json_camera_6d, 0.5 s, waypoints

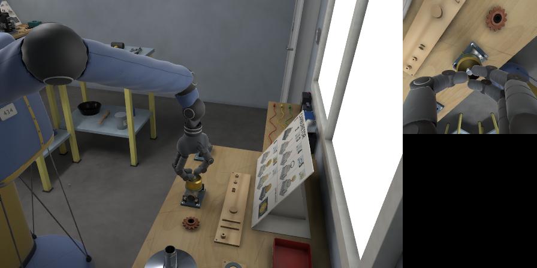R -31 148 1170, -2 87 50, -90 20 -38, 2, tips 0 -15 158, 15 12 161, -15 6 158. Base. Camera 810, 2 -87 -50
{"arm": {"position": [-0.031, 0.148, 1.170], "rotation": [0.433, 0.456, -0.777, -0.901, 0.203, -0.383], "gripper": 0.002, "thumb": [0.000, -0.015, 0.158], "index": [0.015, 0.012, 0.161], "middle": [-0.015, 0.006, 0.158]}, "base": [0.000, 0.000, 0.000]}

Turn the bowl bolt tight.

{"arm": {"position": [-0.022, 0.149, 1.170], "rotation": [-0.532, 0.412, -0.740, -0.846, -0.279, 0.454], "gripper": 0.000, "thumb": [0.000, -0.009, 0.155], "index": [0.015, 0.004, 0.157], "middle": [-0.015, 0.006, 0.158]}, "base": [0.000, 0.000, 0.000]}
